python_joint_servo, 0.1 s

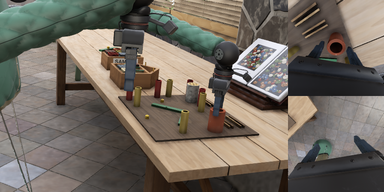R joints 102 77 -79 109 -80 110 -147, 639 -541 1076, 0 0 -100, 0 -100 0, 110. L joints 99 6 -106 60 105 -81 31, 958 -101 872, 0 0 -100, -34 -94 0, 73. Torso joints 527. Camera 662 -1408 1310, 2 95 -30, 100 1 9
right.servo_j([1.782, 1.352, -1.387, 1.904, -1.401, 1.918, -2.557])
right.gripper.move(0.110)
left.servo_j([1.728, 0.109, -1.851, 1.039, 1.832, -1.420, 0.545])
left.gripper.move(0.073)
torso.move(0.527)

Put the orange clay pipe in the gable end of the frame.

left.servo_j([1.728, 0.107, -1.850, 1.037, 1.833, -1.422, 0.545])
left.gripper.move(0.033)
